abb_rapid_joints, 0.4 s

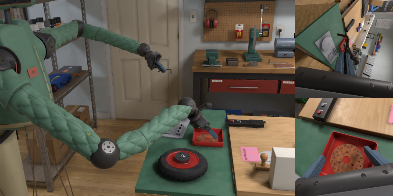R joints 54 13 -63 77 -147 62 32, 961 115 48, 56 27 -78, 42 -91 -2, 110. L joints -9 91 -5 110 -41 26 23, 717 531 251, 63 -60 -48, 28 -40 87, 4. Torso joints 812. Base. Camera 798 -1341 809, -9 93 -37, 100 9 -4
T_ROB_R: MoveAbsJ [54.4,12.9,-63.3,76.9,-146.8,62.1,32.3], vmax, fine, tool0;
T_ROB_R: g_MoveTo 110.0;
T_ROB_L: MoveAbsJ [-9.3,91.4,-5.3,109.7,-41.5,25.8,23.3], vmax, fine, tool0;
T_ROB_L: g_MoveTo 4.3;
Set_torso [811.7];
Set_base [0.0,0.0,0.0];

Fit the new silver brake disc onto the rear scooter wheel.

T_ROB_R: MoveAbsJ [55.9,10.7,-63.4,79.7,-148.0,67.8,36.0], vmax, fine, tool0;
T_ROB_L: MoveAbsJ [-9.4,91.1,-5.0,109.6,-41.9,26.1,23.5], vmax, fine, tool0;
T_ROB_L: g_MoveTo 0.0;
Set_base [0.1,0.0,0.0];
